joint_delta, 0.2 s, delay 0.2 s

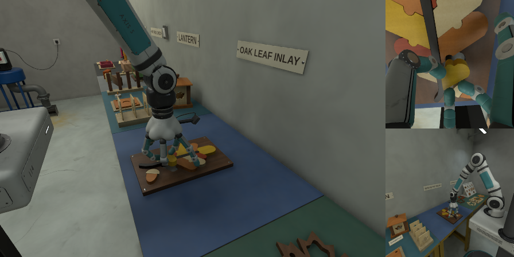R joints -7 23 128 0 30 155, 463 50 49, 0 0 -100, -85 -53 0, 27, tips 0 -22 133, 94 -30 143, 12 17 133, -13 17 133, -101 -32 140. Torso joints 706. Base. Camera 330 -461 439, 35 80 -48, 92 -40 -1

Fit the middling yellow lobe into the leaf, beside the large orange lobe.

R499505502493489512484t500505497i500500500m500496499r499497499l498500499 B500500500
